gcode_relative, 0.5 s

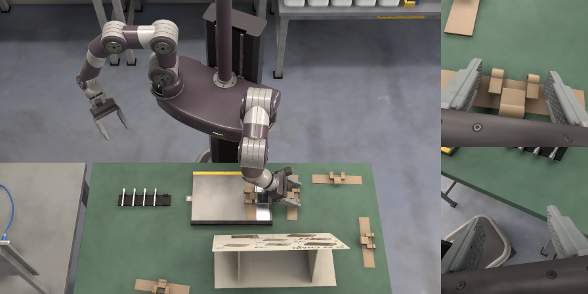R 269 -307 116, 37 67 -64, 88 -48 0, 77. L 179 409 23, -26 72 -64, 94 34 0, 77. Base. Camera 1042 543 1775, -46 -24 -86, -43 90 -2

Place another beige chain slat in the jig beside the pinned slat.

T2 G91 G1 X-0.4 Y0.2 Z14.8 A0.2 B0.0 C0.5 S45.0
